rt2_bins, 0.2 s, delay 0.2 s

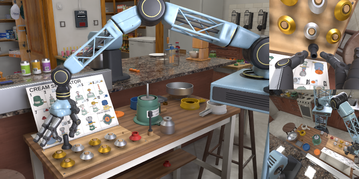R 681 597 61, 1 5 -100, 0 100 5, 38, tips 0 -32 176, 30 125 157, 0 30 178, -30 122 159. Base. Camera -263 1158 573, 65 -71 -28, -74 -67 -3

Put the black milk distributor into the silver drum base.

0 128 128 128 128 128 128 216 128 134 128 128 128 128 128 122 128 128 128 128 128 128 128
